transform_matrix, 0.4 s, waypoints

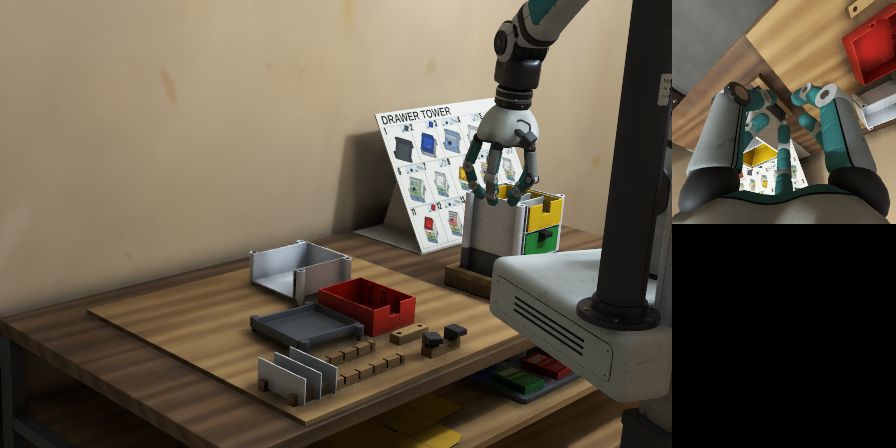R 539 -18 1019, 7 2 -100, 92 39 7, 40, tips 0 -28 146, 27 -9 147, 17 23 147, -17 23 147, -27 -8 147. Base. Camera -932 890 1447, 89 -37 -28, -37 -93 5
matrix: -0.389 0.919 0.066 0.539 0.921 0.388 0.020 -0.018 -0.008 0.069 -0.998 1.019; gripper: 0.040; thumb: 0.000 -0.028 0.146; index: 0.027 -0.009 0.147; middle: 0.017 0.023 0.147; ring: -0.017 0.023 0.147; little: -0.027 -0.008 0.147
base: 0.000 0.000 0.000

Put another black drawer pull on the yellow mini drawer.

matrix: -0.387 0.922 0.021 0.444 0.922 0.387 0.011 0.077 0.002 0.024 -1.000 0.952; middle: 0.016 0.022 0.146; ring: -0.016 0.023 0.147; little: -0.027 -0.009 0.147
